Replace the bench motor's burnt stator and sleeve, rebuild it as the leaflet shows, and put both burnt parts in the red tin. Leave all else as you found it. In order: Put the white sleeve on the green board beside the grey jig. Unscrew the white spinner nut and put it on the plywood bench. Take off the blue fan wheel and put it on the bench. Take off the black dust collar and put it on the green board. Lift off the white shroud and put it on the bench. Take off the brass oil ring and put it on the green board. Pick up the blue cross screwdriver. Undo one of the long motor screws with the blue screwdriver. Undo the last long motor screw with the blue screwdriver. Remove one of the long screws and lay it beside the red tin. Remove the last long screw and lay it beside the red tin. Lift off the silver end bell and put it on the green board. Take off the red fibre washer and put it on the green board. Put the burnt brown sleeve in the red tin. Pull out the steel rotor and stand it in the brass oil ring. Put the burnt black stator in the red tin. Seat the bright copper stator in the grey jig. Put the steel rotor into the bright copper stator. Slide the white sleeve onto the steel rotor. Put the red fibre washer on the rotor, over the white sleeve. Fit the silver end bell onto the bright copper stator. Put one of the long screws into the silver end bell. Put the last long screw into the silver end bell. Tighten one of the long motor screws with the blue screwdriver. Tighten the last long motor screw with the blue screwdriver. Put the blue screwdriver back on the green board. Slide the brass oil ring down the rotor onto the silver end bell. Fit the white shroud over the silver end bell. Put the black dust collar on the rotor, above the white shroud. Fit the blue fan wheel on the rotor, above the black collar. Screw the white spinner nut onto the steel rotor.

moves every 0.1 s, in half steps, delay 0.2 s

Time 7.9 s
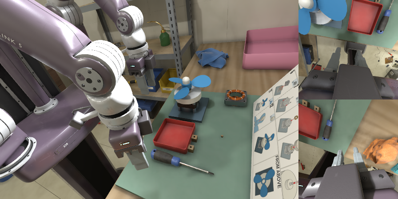C535 R476578304500600500513500401030e423476311 L482575374500600500455500411043e439467395

R585528440509494463500
R584526441509492463500
R584526441506492462500
R584524441506494462500
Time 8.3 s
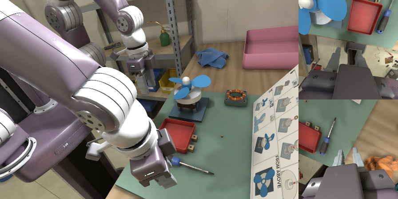C535 R494584292524597509519504402027e432484301 L482575373500600500455500411043e439467395

R584524441506494462500
R582522442508494461500
R582522442508494461500
R584520441505496460500
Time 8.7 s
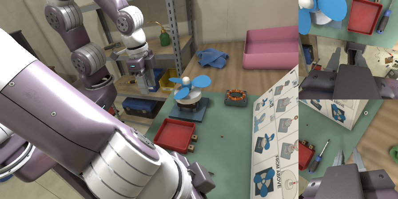C535 R510589282544589515524504403027e437492294 L482575373500600500455500411043e439467395

R580524443505496460500
R568538450503496466500
R556552461503498473500
R551554485502500483500
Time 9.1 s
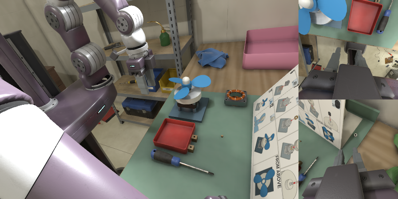C535 R527595270564573522530503405027e443509284 L482575373500600500455500411043e439467395

R550548506
R549542518
R548540519
R530526513
